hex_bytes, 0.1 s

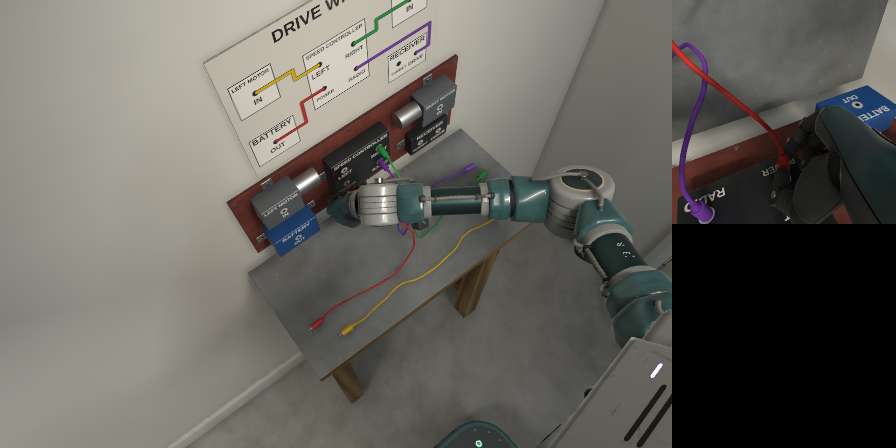R -74 957 568, -8 43 90, -54 74 -40, 2, tips 18 34 106, 19 58 108, 6 44 65, -10 43 57, -21 41 52. Base. Camera 1112, -10 89 45, 99 12 0

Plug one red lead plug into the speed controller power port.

7E57FC822800800800FFF800800800800800800800800800800800800800800800800800800
